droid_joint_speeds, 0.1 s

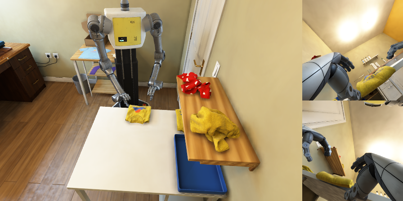R joints -15 -2 -28 57 -4 78 -6, 399 -65 774, 93 37 -8, 7 3 100, 69, tips 12 8 134, 25 94 135, 6 93 135, -11 94 131. L joints -20 19 -34 92 1 39 3, 425 115 823, 78 -50 -39, -31 23 -92, 69, tips 12 -9 134, 25 -93 136, 6 -93 136, -11 -94 131. Torso joints 832. Base. Camera 1437 -190 1697, -72 23 -65, 27 96 4

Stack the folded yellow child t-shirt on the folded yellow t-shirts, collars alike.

[0.00, 0.00, 0.00, 0.00, 0.00, 0.00, 0.00, 0.34, 0.000, 0.000, 0.000, 0.000, 0.000, 0.000, 0.000, 0.000, 0.000, 0.000, 0.000, 0.000, 0.02, -0.39, 0.08, -0.50, 0.10, 0.62, -0.37, 0.34, 0.000, 0.000, 0.000, 0.000, 0.000, 0.000, 0.000, 0.000, 0.000, 0.000, 0.000, 0.000, 0.000, 0.000, 0.000, 0.00]
